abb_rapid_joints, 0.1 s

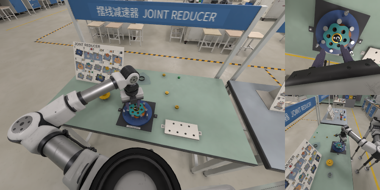R joints -62 86 85 128 90 97 107, 617 -13 912, 0 0 -100, 12 -99 0, 49. Torso joints 636. Base. Head -9 49. Camera 247 -12 1425, 65 -10 -75, -15 -99 0
MoveAbsJ [-61.8,86.1,84.9,128.2,90.1,96.5,106.9], vmax, fine, tool0;
g_MoveTo 48.5;
Set_torso [636.4];
Set_base [0.0,0.0,0.0];
Set_head [-8.5,48.7];

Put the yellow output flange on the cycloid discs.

MoveAbsJ [-64.2,86.2,85.3,121.5,91.0,96.1,109.6], vmax, fine, tool0;
